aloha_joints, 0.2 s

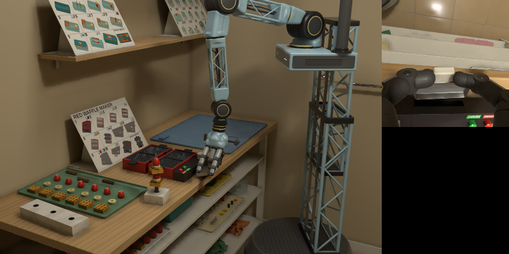R joints -29 72 6 111 22 -11 -59, 505 318 44, 9 9 -99, 38 92 12, 24, tips 0 -26 159, 30 126 155, 0 21 160, -30 126 155. Torso joints 842. Camera 612 2224 825, 0 -96 -29, -100 0 0
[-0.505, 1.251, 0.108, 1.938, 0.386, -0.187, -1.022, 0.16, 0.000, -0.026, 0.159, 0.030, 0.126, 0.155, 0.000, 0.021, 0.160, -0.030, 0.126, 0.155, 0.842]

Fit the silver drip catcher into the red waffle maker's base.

[-0.515, 1.247, 0.094, 1.931, 0.396, -0.172, -1.017, 0.06, 0.000, -0.009, 0.149, 0.030, 0.127, 0.155, 0.000, -0.006, 0.144, -0.030, 0.126, 0.155, 0.842]
